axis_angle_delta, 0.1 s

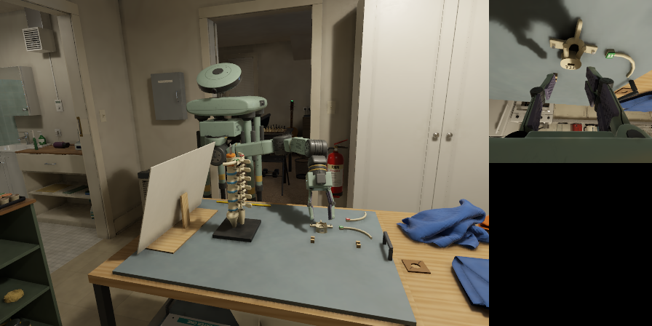R 684 554 935, 52 11 -85, -22 97 0, 53. Base. Camera 1622 560 1355, -93 -28 -24, -27 96 -4

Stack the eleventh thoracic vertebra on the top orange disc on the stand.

position: 0.0 0.0 -0.1; rotation: 0.97 -0.01 0.25 0.1
base: 0.0 0.0 0.0
